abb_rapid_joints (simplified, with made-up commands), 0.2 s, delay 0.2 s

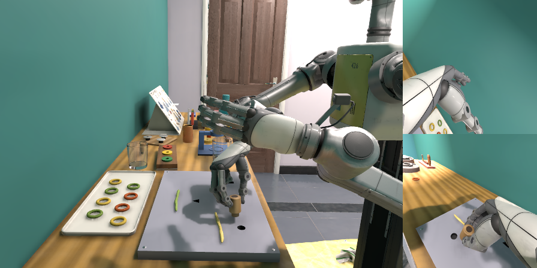R joints 64 6 -75 99 29 -69 89, 514 279 79, -15 33 -93, 92 40 0, 22, tips 15 32 134, 26 70 135, 7 69 135, -11 47 60. L joints -9 46 5 131 8 -13 130, 547 368 326, 59 -79 17, -78 -62 -13, 104, tips 9 10 133, 25 -112 135, 7 -113 135, -11 -113 131. Torso joints 738. Camera 617 952 417, -3 -97 -25, -100 2 2
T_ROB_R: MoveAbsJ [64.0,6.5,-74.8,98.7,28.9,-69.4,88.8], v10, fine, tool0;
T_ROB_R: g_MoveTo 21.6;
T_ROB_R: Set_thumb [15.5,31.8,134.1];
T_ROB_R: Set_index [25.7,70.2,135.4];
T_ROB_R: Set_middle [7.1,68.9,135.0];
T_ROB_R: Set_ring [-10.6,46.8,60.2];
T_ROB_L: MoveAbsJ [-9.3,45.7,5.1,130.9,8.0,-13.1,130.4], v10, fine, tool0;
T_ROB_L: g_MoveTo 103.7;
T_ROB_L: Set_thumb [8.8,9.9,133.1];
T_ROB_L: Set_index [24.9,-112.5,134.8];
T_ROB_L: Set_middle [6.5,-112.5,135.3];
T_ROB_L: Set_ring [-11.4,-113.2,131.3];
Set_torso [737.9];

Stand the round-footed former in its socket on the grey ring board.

T_ROB_R: MoveAbsJ [63.6,6.3,-75.0,98.3,28.3,-68.8,88.9], v10, fine, tool0;
T_ROB_R: g_MoveTo 6.5;
T_ROB_R: Set_thumb [14.5,52.8,127.1];
T_ROB_R: Set_index [23.6,58.1,131.5];
T_ROB_R: Set_middle [6.6,60.3,131.9];
T_ROB_R: Set_ring [-10.6,46.9,60.2];
